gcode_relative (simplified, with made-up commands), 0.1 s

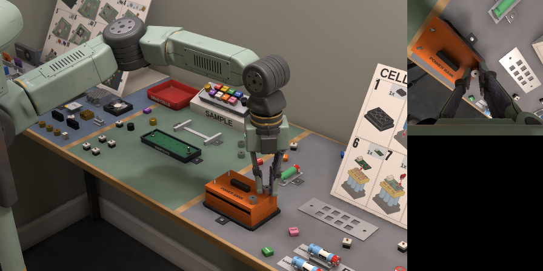R 449 -531 76, 0 0 -100, 46 -89 0, 15. Base. Camera -648 -953 856, 78 40 -49, 43 -90 -5

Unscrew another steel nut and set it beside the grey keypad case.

G91 G1 X0.3 Y0.4 Z2.0 A0.0 B-0.2 C2.6 S8.2
